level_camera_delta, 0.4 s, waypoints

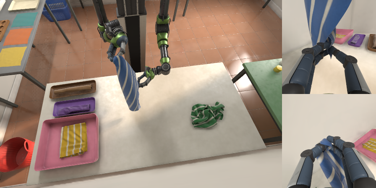R -131 483 416, -15 9 -98, -87 46 18, 0, tips 0 -5 145, 12 3 148, -12 2 147. L -25 855 498, -67 6 -74, -72 19 67, 0, tips 0 7 146, 12 -4 147, -12 -5 148. Base. Camera 1057, -1 90 44, 100 1 0

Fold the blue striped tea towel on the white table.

R493515499506489479500t500517491i500485492m500486492 L523493506497492494500t500479489i500514493m500517492 B500500500
